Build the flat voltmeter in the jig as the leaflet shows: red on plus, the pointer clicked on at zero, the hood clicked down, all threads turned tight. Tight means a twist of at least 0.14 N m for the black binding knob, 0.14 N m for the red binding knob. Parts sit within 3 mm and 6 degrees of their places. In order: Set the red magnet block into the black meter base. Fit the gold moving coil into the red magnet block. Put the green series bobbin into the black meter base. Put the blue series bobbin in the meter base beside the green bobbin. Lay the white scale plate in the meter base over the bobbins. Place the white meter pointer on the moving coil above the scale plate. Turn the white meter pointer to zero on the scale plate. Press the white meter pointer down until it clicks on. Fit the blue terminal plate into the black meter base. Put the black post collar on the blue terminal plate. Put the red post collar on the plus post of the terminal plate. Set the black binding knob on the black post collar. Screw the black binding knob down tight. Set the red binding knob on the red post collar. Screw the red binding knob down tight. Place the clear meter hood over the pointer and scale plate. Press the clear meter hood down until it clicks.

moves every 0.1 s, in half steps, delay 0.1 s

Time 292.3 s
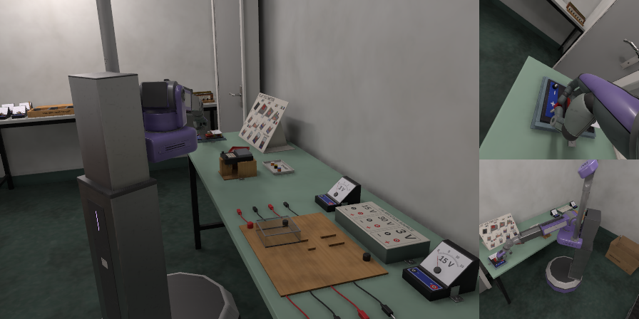C517 R439637822501600500506500600000t517536604i519559605m507532573r492529566l483531559e438581769

Rt500500499m500501503r499500502l500501504
Rm500501504
Rr500500501l501501503
hold
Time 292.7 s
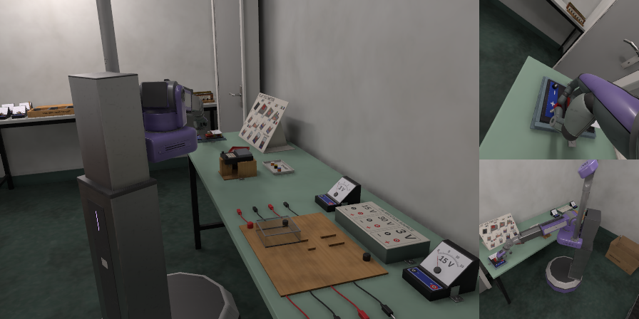C517 R439637822500600500506500600000t518535604i519558604m507533577r492529570l483531562e438581769

R499498498
hold
hold
R502498495
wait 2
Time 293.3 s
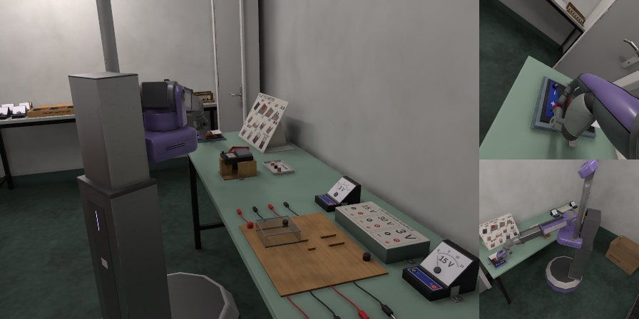C517 R439637821500600500506500600000t518535604i519558604m507533577r492529570l483531562e438581768

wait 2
R501500497
R501504497
R502506499
R502506499
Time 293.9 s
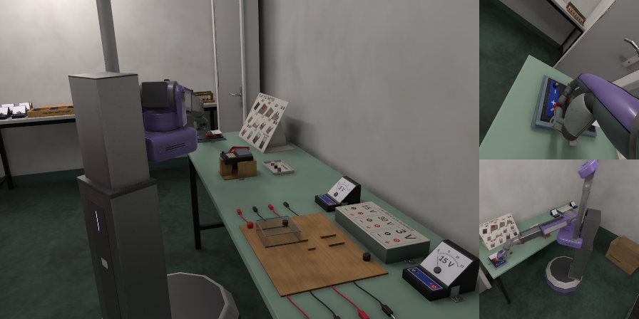C517 R439638821500600500506500600000t518535604i519558604m507533577r492529570l483531562e438582769

R501506497
R501504497
R499506498
R499506498
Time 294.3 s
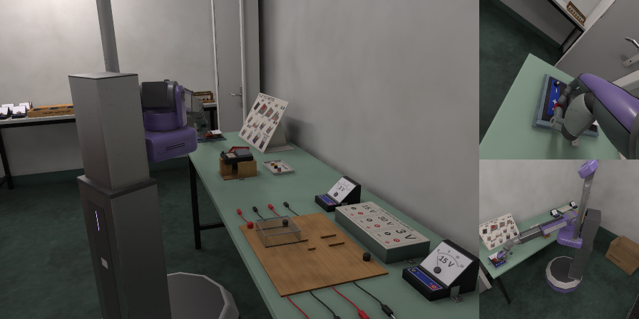C517 R439640821500600500506500600000t518535604i519558604m507533577r492529570l483531562e438584769

R499508498
R501508497
R501506497
R501504497
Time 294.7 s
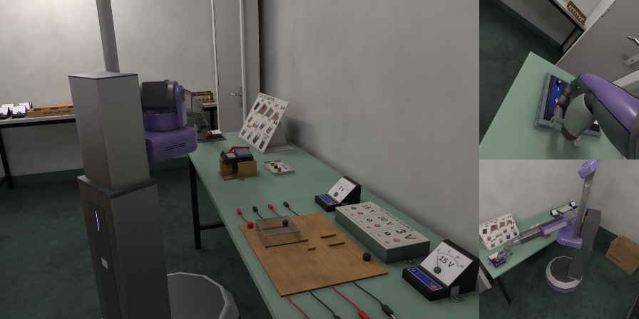C517 R439642821500600500506500600000t518535604i519558604m507533577r492529570l483531562e438585769

hold
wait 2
Rt500501499i501497498r500500499
Rt500501500i500499500r500500499l500500501
Rt500499500i500501500r499500500l500500499
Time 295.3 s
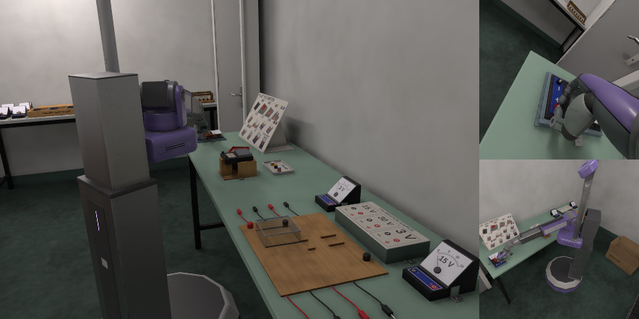C517 R439642821500600500506500600000t518535604i519558604m507533577r492529570l483531562e438586769

Rr499500500l501500500
Rt500498500i500501500r501500500l501500500
Rt500496501i499505501m500501503r500501503l500500502
Rt500497500i499505501m500501505l499501504
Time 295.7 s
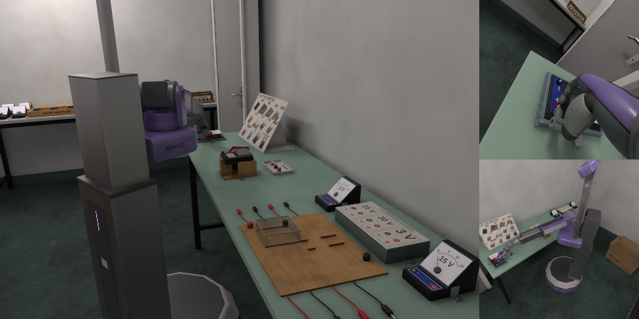C517 R439642821500600500506500600000t518534604i519559604m507534578r492530570l483531562e438586769

Rm500501506r499501503l499502504
Rt500500499m500501505r500501503l500501504
Rm500501503r500501503
Rm500501503r500501503l500500502
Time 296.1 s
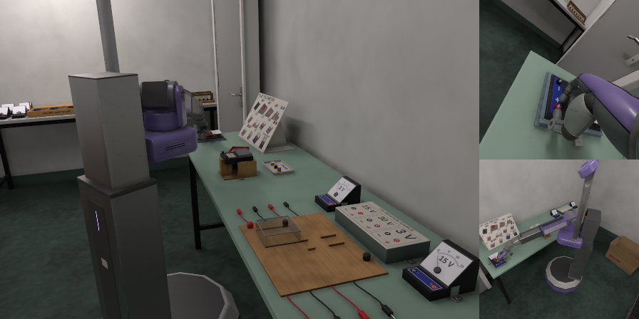C517 R439642821500600500506500600003t518531604i518563605m507535585r491531576l482532567e438586769

R499494498m500501502r500500502l500500502
R499488498r500500502l500500503
R499474498
R502462499
R502448499
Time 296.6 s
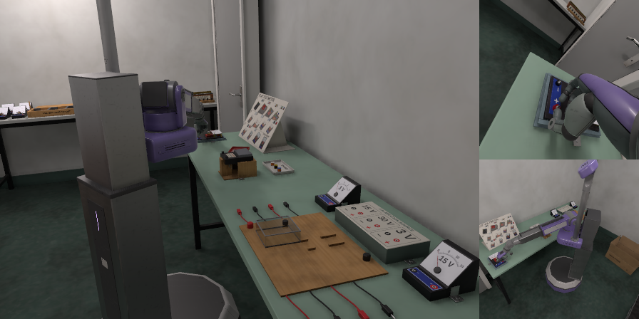C517 R439639821500600500506500600003t518532604i518563605m507536586r491531578l482532570e438582768

R501444497
R499454498
R499466498
hold
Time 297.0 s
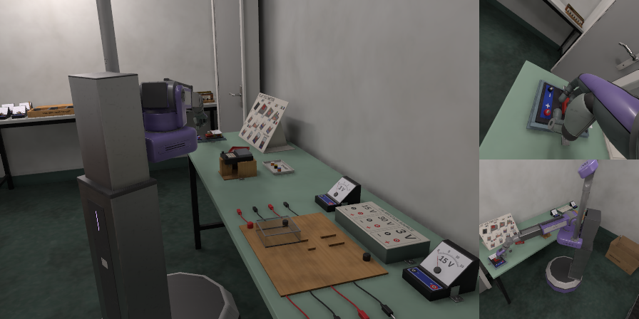C517 R439630821500600500506500600003t518532604i518563605m507536586r491531578l482532570e438574768

R501492497
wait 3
Rt500499501i500502502m499501501
Rt500493508i499511510m499506509
Rt501479516i501525515m498528530
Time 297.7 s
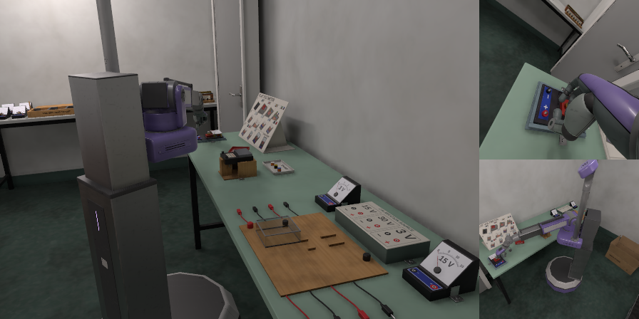C517 R439628821500600500506500600005t518531604i518565607m506536587r491531578l482532570e438574768

Rt501467516i505534511m499550534
Rt500469510m501559524
Rt499478503i505513500m502540508
Ri502506499m501523500
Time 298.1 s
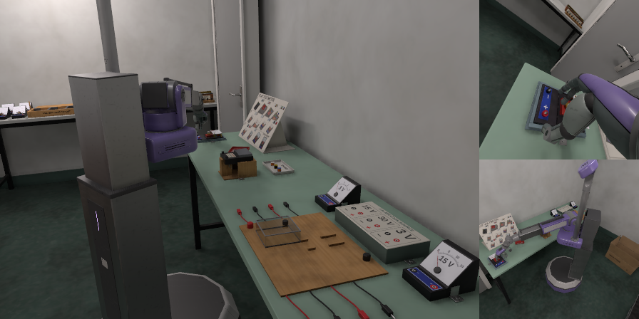C517 R439629821500600500506500600083t518497622i522599620m505591624r491531578l482532570e438574768

Rt497495499
Rt497499500i500501500m500501500
R506496493501502502500t498504500i500497501m500494500
R512492484501506502500t499508500i500493502m500490500
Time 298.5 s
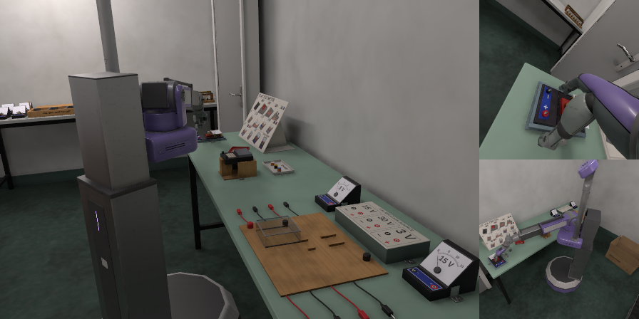C517 R439628821500600500506500600093t515490622i524603619m506603623r491531578l482532570e439574768

R525484469500512500500t500510500i500491503m500489500
R540476452500516500500t500511500i500490502m500489500
R556468435500524500500t500511500i500491502m500489500
R572464417500530500500t500511500i500490501m500489500
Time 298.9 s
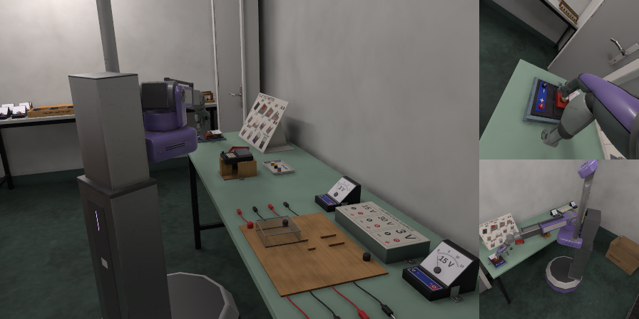C517 R445625814499600500515500599073t515502622i524592622m506590623r491531578l482532570e443570759

R582462409500534500500t500509500i500490501m500489500
R590462403499536498500t500507500i500489500m500489500
R594466401499538498500t500506500i500490500m500493500
R595476400499538498500t500506500m500495500
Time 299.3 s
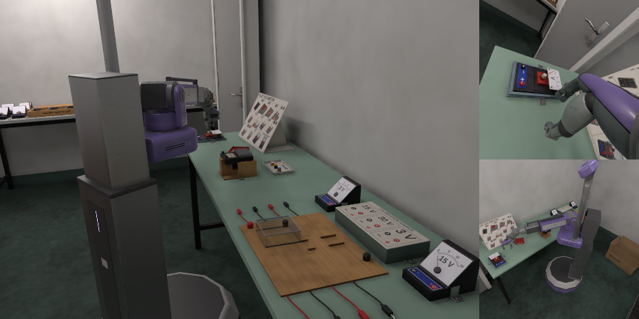C517 R462618796500600501539499592049t515513622i524579623m506576623r491531578l482532570e451564741

R600486400499536498500t500507500m500496500
R601494402497534499500t500508500i500496500
R602498404497534499500t500502499i500493499m500496499r500500499
R602500406500532500500t501520493i499486497m500488496r500499496l501500498
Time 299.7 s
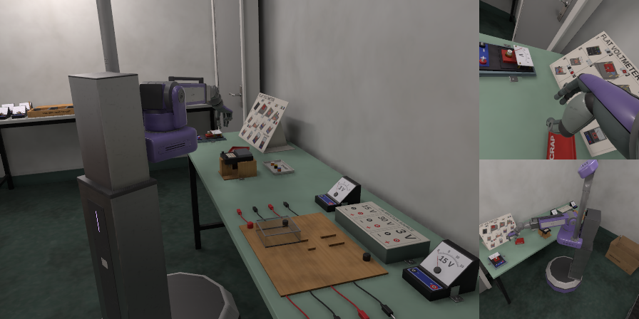C517 R483615776499600501561500579035t515522622i524572623m506571623r491531578l482532570e462562726

R602500406499532498500t499501500i501500500m500501500r500500499l500500501
R605500407499530498500t500506499i500499500m500499500l501500500
R606500404497530499500t499492503i500507501m500507502r500500501l500501502
R604500405497528499500
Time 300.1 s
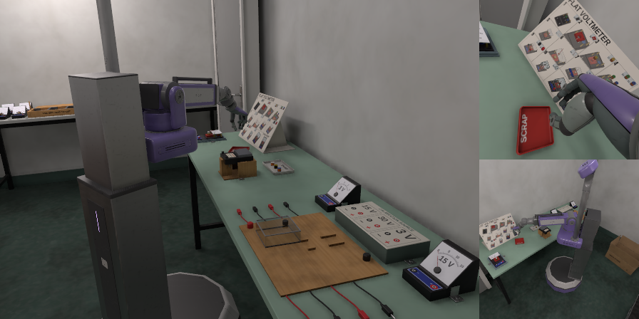C517 R504615757500600501577499564024t515529621i524567622m506568622r492531578l482532570e474562712

R606500404499528498500
R604500405499526498500
R601500402497526499500
R599500399497524499500
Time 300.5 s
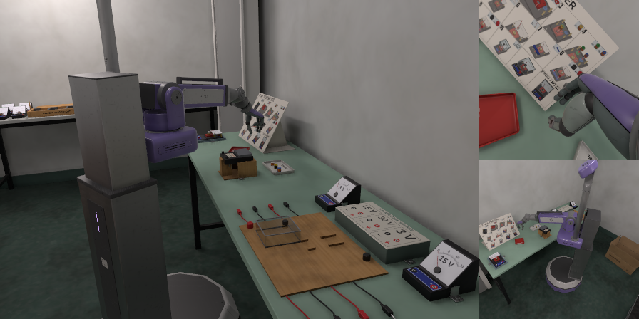C517 R525615738500600501587500549032t515524622i523571623m506571623r492531578l482533570e488562700

R595500394499524498500
R590500392499522498500
R585500387497520499500
R579500383497520499500
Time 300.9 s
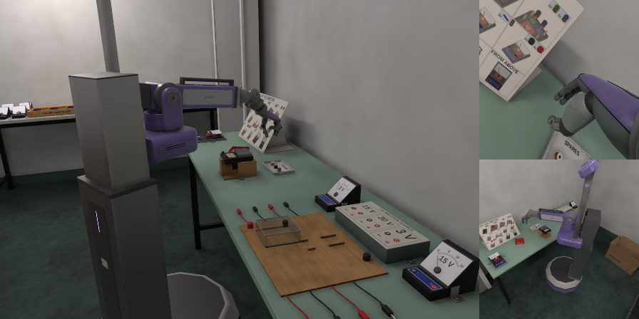C517 R544616716500600501594500534032t515524622i523571623m506571623r492531578l482533570e501562686

R573498380499520498500
R568498378499518498500
R562500374497518499500
R557500369497518499500
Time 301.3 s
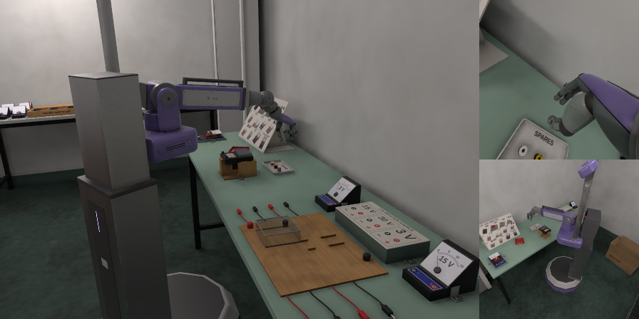C517 R558615692500600501598500521032t515524622i523571623m506571623r492531578l482533570e511562669

R549500366499518498500
R541500367499516498500
R535500364498518501500
R529500364498518501500
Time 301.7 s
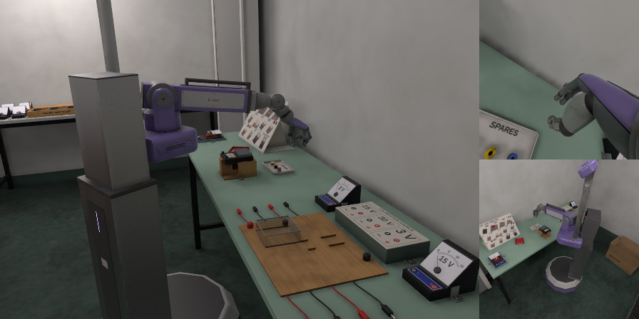C517 R568616665500600501600500509032t515524622i523571623m506571623r492531578l482533570e517562650

R523500360497520499500
R518500358497520499500
R513498358497520499500
R509498360498522501500
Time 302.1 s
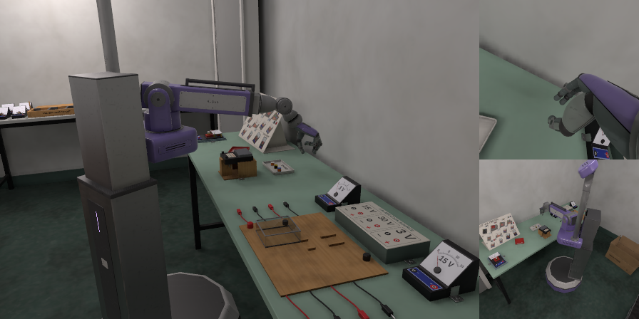C517 R573615637500600501600500496032t515524622i523571623m506571623r492531578l482533570e520562630

R506498361498524501500
R505498360497524499500
R505498360497524499500
R505498360498526501500
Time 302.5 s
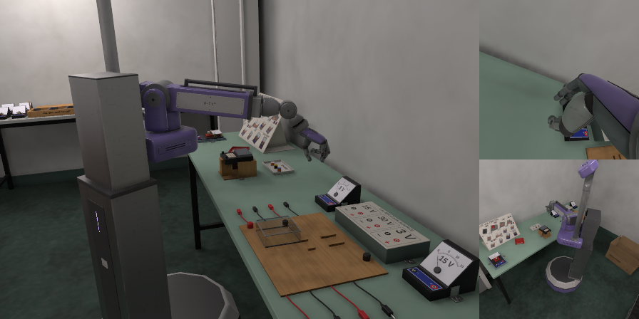C517 R574615609501600501598500480032t515524622i523571623m506571623r492531578l482533570e521562611

R505500360498528501500
R505504360498528501500
R506508361497528499500
R507514363497530499500
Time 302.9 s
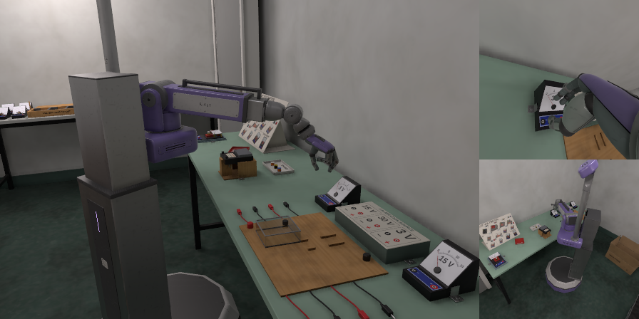C517 R575615580500600501592500461032t515524622i523571623m506571623r492531578l482533570e524563592

R507518363498532501500
R508520361498532501500
R506520361498534501500
R505520364498534501500
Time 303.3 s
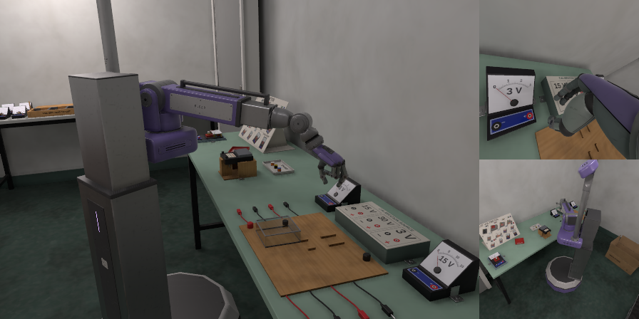C517 R576619552500600501582500442032t515524622i523571623m506571623r492531578l482533570e530566573

R506520361497536499500
R506520361497538499500
R504522362498538501500
R506524366498538501500
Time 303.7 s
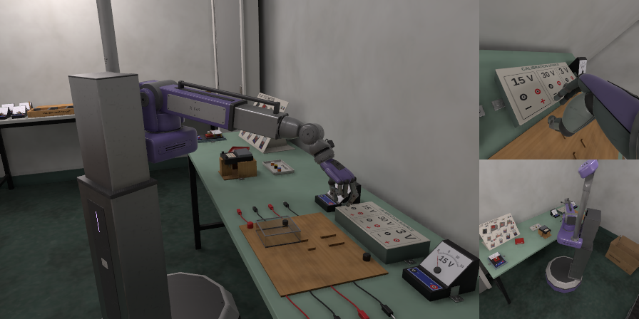C517 R577623523501600501564500423032t515524622i523571623m506571623r492531578l482533570e536570553

R506526368498540501500
R510528371498538501500
R515530386498534501500
R517528407497528499500
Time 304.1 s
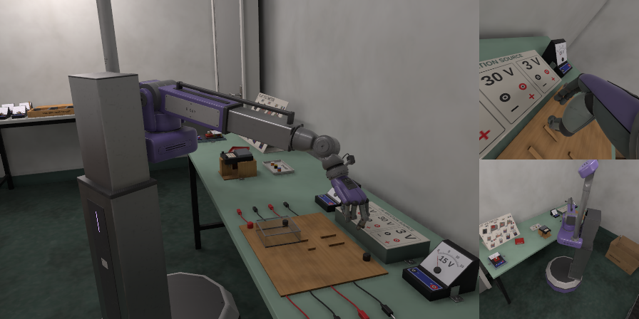C517 R579629497500600501541501409032t515524622i523571623m506571623r492531578l482533570e545575533

R514522434497520499500
R511516456498512501500
R507508477498506501500
hold
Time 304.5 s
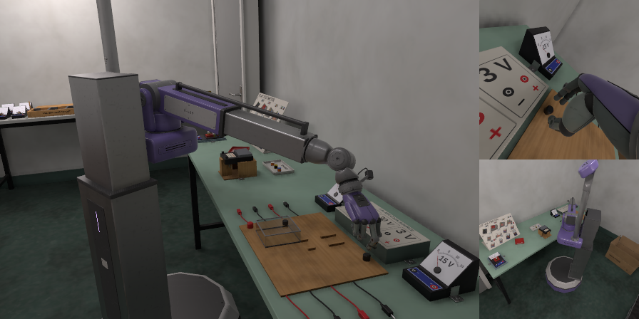C517 R582634484500600501529501404032t515524622i523571623m506571623r492531578l482533570e551579524

hold
hold
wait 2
R500498504
hold
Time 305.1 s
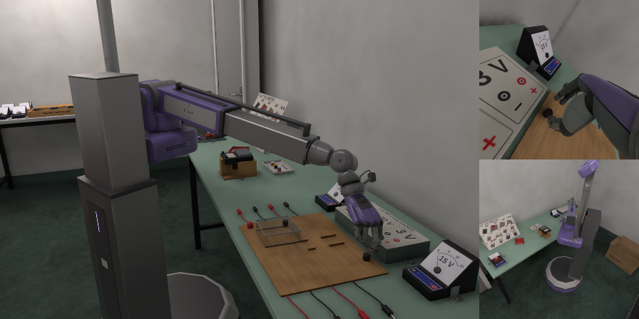C517 R582634483501600500529500404032t515524622i523571623m506571623r492531578l482533570e551579525

hold
hold
R499504503
R499510503498502501500
R499520503
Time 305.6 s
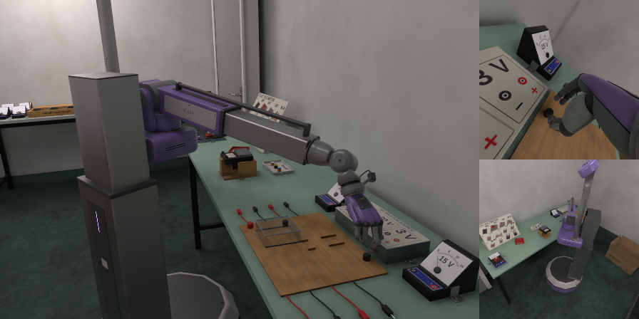C517 R582635484500600500529500404032t515524622i523571623m506571623r492531578l482533570e551580525

R499528503
R499530503
R499526503
R499518503
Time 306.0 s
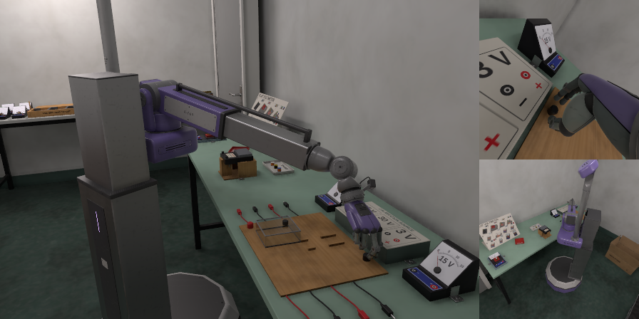C517 R582641484500600500528500404032t515524622i523571623m506571623r492531578l482533570e551586525

R498510501
hold
hold
Rt500503500m500499500
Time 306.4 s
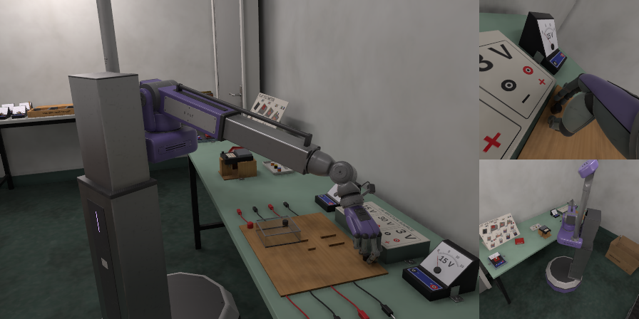C517 R582643484500600499528499404032t515524622i523571623m506571623r492531578l482533570e551587525

Rt500506500i500497500m500495500
Rt500506500
Rt500505500m500495500
Rt500505500i500497500m500495500
Rt500504500m500495500
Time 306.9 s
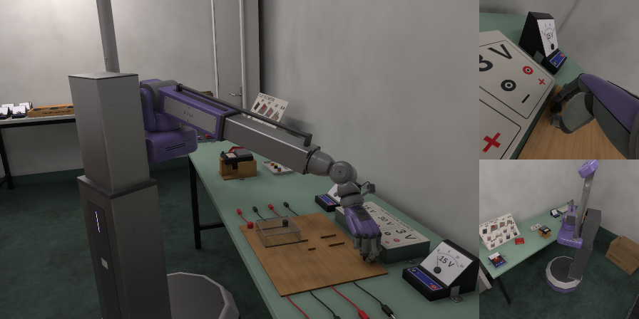C517 R582643484500600499528499404022t515530622i523568623m506566623r492531578l482533570e551587525

Rt500504500i500497500m500495500
Rt500499500i500497500m501500500
Ri501497500
Rt500500499i501497500
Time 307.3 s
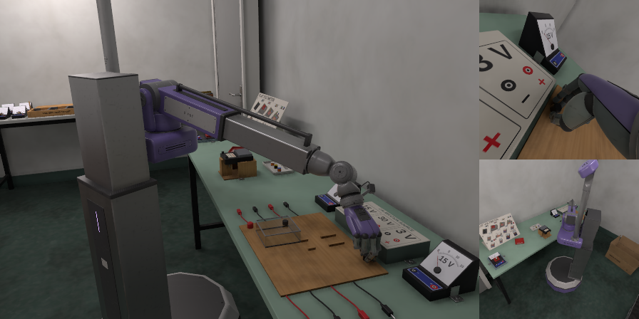C517 R582643484500600499528499404018t515532623i523565623m506564623r492531578l482533570e551587525

Ri500496500
hold
Ri500499500
Rt501505499m499497499r500500499l501500500
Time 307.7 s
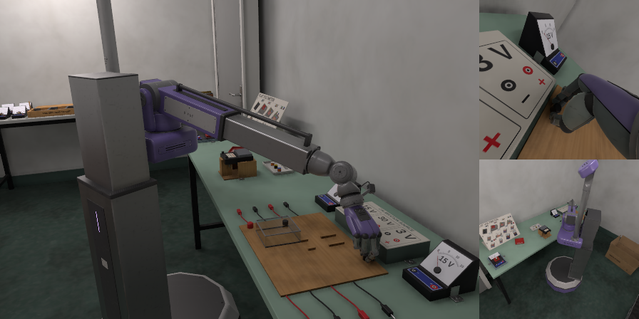C517 R582643484500600499528499404017t515531622i524562623m507564623r492531578l482533570e551587525

Rt501508498i499499500m499496499r500499496l501499497
Rt501506499l501499496
Rt500506498i499497499r500499496l501499496
R501494502t500507498i500496499m500496499r500499496l501499496
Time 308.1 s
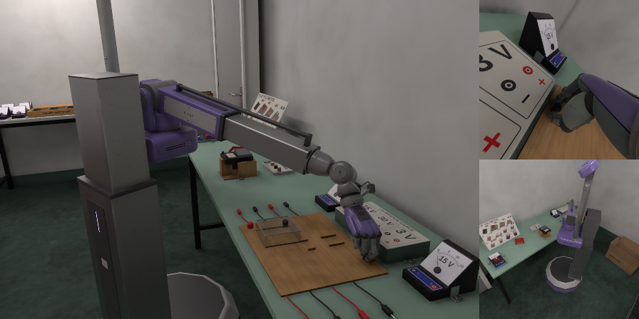C517 R582643484500600499528499404015t515533622i523563623m506563623r492530575l482532567e551587525

R501488502t500508497i500495499r500499496l502500496
R499480503m500496498r500499496l502500496
R499474503r500499496l501500496
R499474503r500499496l501500496
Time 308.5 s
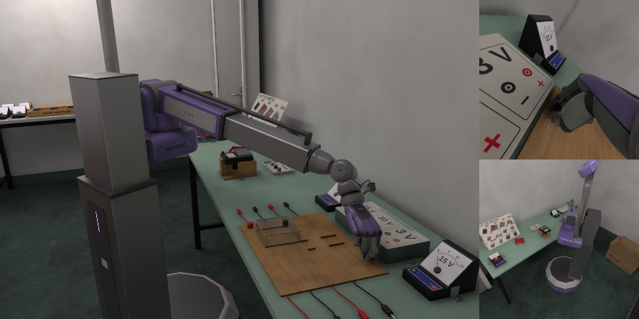C517 R582640484500600499528499404014t515533621i524562623m506562623r492529571l484531562e551584525

R499480503r500499496l500500497
R498488501r500499496l500500498
hold
hold
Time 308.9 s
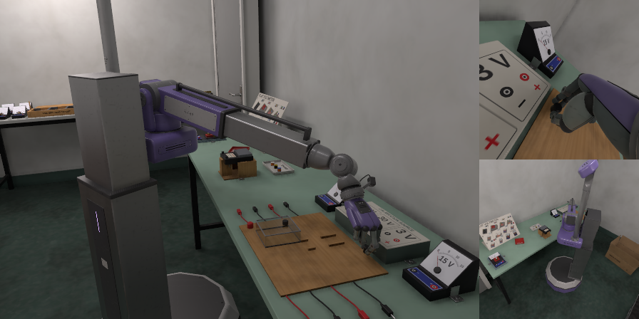C517 R582637484500600499528499404014t515533621i524562623m506562622r492528567l483531558e551582525

Rr500501498
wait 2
R498492514500496500500r500501497
R494486527500490500500
R489476549500484500500
R485468568500476500500
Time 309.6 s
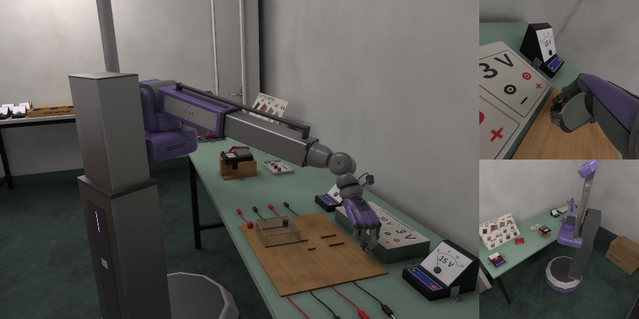C517 R581636487500600500533500405014t515533621i524562623m506562622r492529564l483531557e548580529

R484460592502466499500
R484458610502460499500
R488458626500456500500t501509498i499495499m500495499l501500500
R491462631500452500500t501511497i499494499
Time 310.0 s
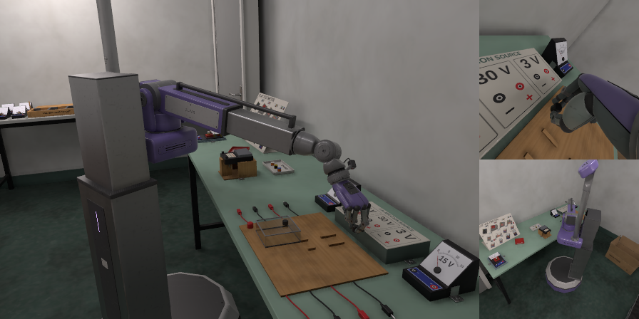C517 R578628507500600500554500416014t515533621i524562623m506562622r493529564l483531557e538573545

R493466637501450502500m500494498
R493470637503452501500t501512496r499500499
R494472639502454499500
R493474637502454499500
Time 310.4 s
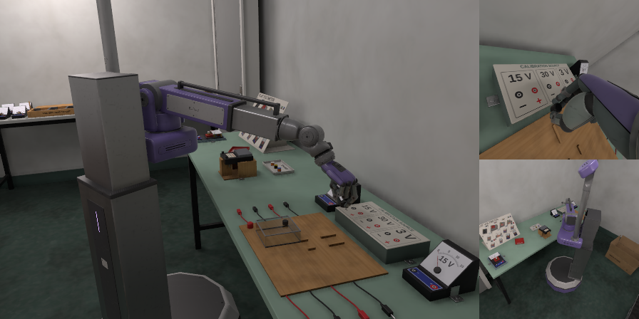C517 R576622534500600499579500439013t515533622i524561623m506562623r492529564l483531557e530567564

R494474639502454499500
R495476640503456501500
R494480639503458501500
R494484639503458501500
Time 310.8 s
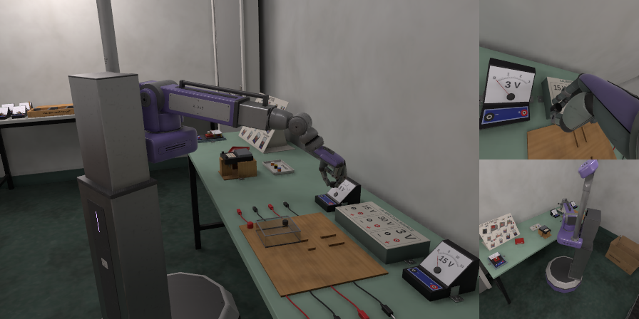C517 R575617562500600499594500467013t515533622i524561623m506562623r492529564l483531557e525563582

R493488641502460499500
R493492641502462499500
R493496641503464501500
R493500641503464501500
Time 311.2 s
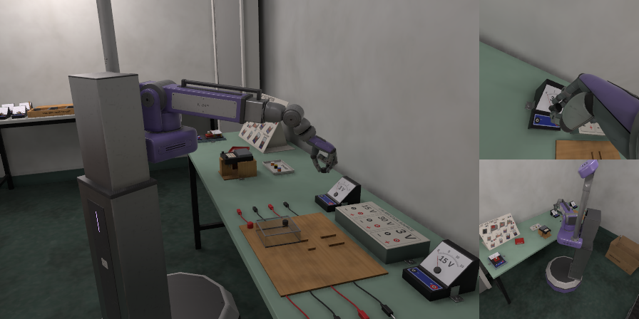C517 R574615591500600499600500494013t515533622i524561623m506562623r492529564l483531557e522561599

R493500641503466501500
R491500640502466499500
R490500638502468499500
R490500638503468501500
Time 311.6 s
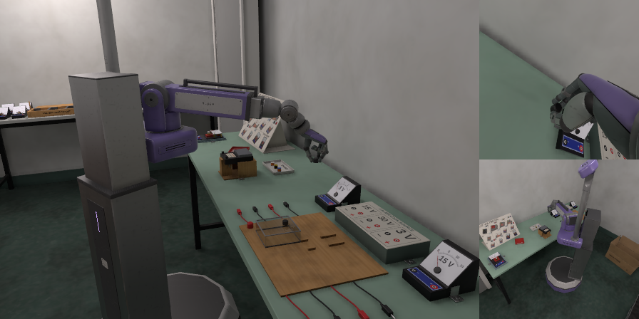C517 R572615619500600499598500518013t515533622i524561623m506562623r492529564l483531557e520561617

R489500641503468501500
R486500640503470501500
R482500640503470501500
R478500637503472501500
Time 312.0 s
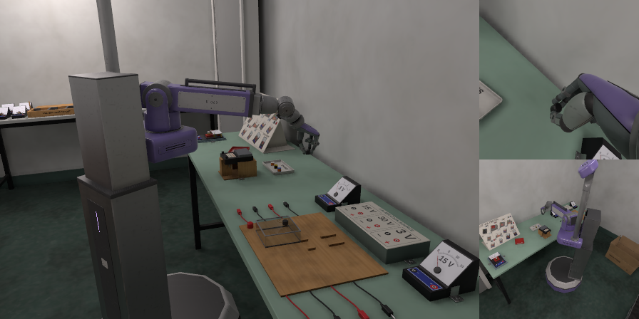C517 R569615648500600499592500538013t515533622i524561623m506562623r492529564l483531557e520561635

R471500636502472499500
R465500636502474499500
R457500633503474501500
R453500631503476501500
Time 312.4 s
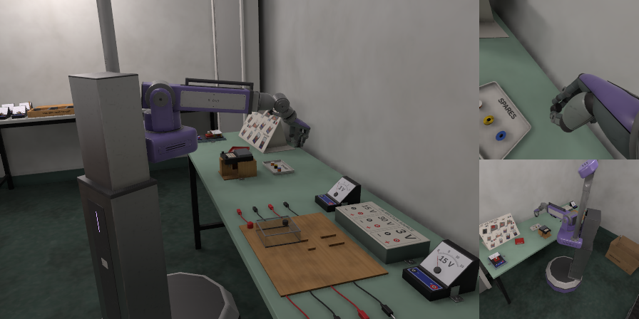C517 R562615676501600499583500555013t515533622i524561623m506562623r492529564l483531557e516561654

R447500627503476501500
R443500627503476501500
R433500624501476502500
R429500620501476502500
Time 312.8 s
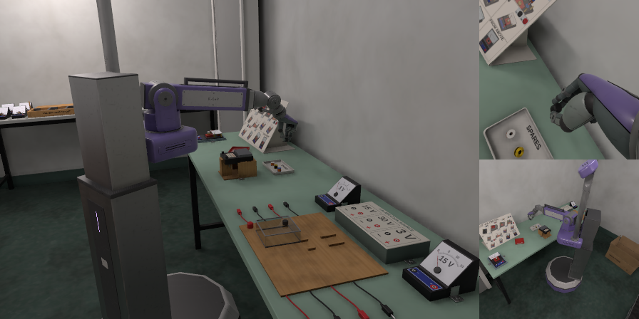C517 R551615702501600499573500569013t515533622i524561623m506562623r492529564l483531557e510561672

R423500616503476501500
R419500613503476501500
R416498610503476501500
R413498609501474502500
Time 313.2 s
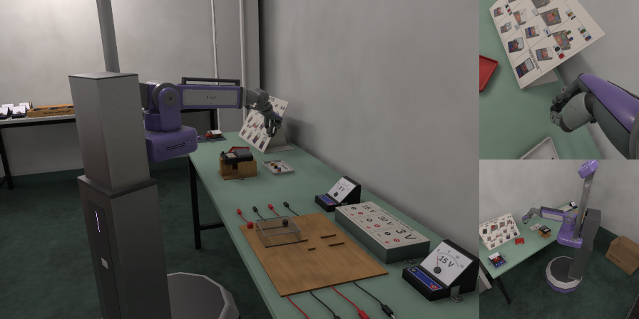C517 R535615725501600499560500580013t515533622i524561623m506562623r492529564l483531557e500561688

R411500606501472502500
R410500606501472502500
R408500607503470501500
R407498605503468501500
